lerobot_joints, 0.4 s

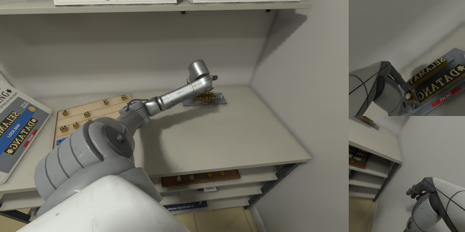R joints 8 37 9 144 52 -105 12, 468 -332 911, 0 0 -100, 91 42 0, 104, tips 9 -10 133, 25 112 135, 6 113 135, -11 113 131. L joints 29 50 -16 92 21 -94 69, 665 548 865, 0 0 -100, -58 -81 0, 10, tips 16 -33 134, 17 -69 135, 7 -49 68, -11 -47 60. Torso joints 670. Base. Head 50 43. Camera 108 64 1373, 47 56 -68, 77 -64 0
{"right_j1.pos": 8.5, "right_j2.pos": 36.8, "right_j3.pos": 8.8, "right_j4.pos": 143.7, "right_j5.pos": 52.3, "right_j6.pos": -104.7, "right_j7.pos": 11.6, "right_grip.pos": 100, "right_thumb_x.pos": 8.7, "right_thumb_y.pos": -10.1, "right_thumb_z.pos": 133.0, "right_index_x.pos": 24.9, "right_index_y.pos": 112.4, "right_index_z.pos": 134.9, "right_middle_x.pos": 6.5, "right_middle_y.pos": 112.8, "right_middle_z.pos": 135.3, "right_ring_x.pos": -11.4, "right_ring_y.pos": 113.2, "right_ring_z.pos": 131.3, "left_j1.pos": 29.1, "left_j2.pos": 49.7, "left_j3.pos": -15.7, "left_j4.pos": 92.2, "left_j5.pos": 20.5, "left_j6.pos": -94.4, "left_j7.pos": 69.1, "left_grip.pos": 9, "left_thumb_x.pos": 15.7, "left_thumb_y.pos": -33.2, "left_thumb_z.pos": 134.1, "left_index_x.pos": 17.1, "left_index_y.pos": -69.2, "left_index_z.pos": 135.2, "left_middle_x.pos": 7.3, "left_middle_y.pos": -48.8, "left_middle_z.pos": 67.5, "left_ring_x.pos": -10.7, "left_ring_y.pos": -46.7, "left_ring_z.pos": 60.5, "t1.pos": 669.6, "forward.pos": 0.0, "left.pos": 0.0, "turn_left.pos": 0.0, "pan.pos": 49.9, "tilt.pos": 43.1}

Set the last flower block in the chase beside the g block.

{"right_j1.pos": 8.5, "right_j2.pos": 36.8, "right_j3.pos": 8.8, "right_j4.pos": 143.7, "right_j5.pos": 52.3, "right_j6.pos": -104.7, "right_j7.pos": 11.6, "right_grip.pos": 100, "right_thumb_x.pos": 8.8, "right_thumb_y.pos": -9.9, "right_thumb_z.pos": 133.1, "right_index_x.pos": 24.9, "right_index_y.pos": 112.2, "right_index_z.pos": 134.9, "right_middle_x.pos": 6.5, "right_middle_y.pos": 112.7, "right_middle_z.pos": 135.4, "right_ring_x.pos": -11.4, "right_ring_y.pos": 113.0, "right_ring_z.pos": 131.4, "left_j1.pos": 28.9, "left_j2.pos": 49.5, "left_j3.pos": -15.8, "left_j4.pos": 92.0, "left_j5.pos": 20.3, "left_j6.pos": -94.0, "left_j7.pos": 69.1, "left_grip.pos": 0, "left_thumb_x.pos": 16.7, "left_thumb_y.pos": -48.6, "left_thumb_z.pos": 129.4, "left_index_x.pos": 18.6, "left_index_y.pos": -53.8, "left_index_z.pos": 130.5, "left_middle_x.pos": 7.2, "left_middle_y.pos": -48.4, "left_middle_z.pos": 67.8, "left_ring_x.pos": -10.7, "left_ring_y.pos": -46.1, "left_ring_z.pos": 60.8, "t1.pos": 669.6, "forward.pos": 0.0, "left.pos": -0.1, "turn_left.pos": 0.0, "pan.pos": 49.9, "tilt.pos": 43.1}
